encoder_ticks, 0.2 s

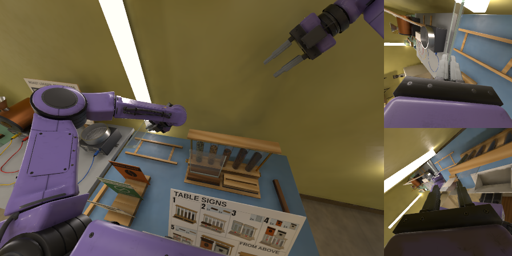R joints 129 26 70 47 111 120 11, 581 -147 1313, -1 60 -80, -38 -74 -55, 40. L joints 117 32 47 99 -57 -128 -78, 526 322 993, 8 79 -61, 1 -62 -79, 7. Torso joints 759. Base. Camera 128 16 1475, 67 14 -73, 20 -98 0
3517,2347,2845,2580,3307,3416,2168,40,3381,2409,2584,3177,1405,594,1166,7,759,0,0,2048

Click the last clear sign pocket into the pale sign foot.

3517,2348,2845,2583,3307,3414,2170,40,3447,2434,2648,3308,1385,618,1199,0,759,0,0,2048
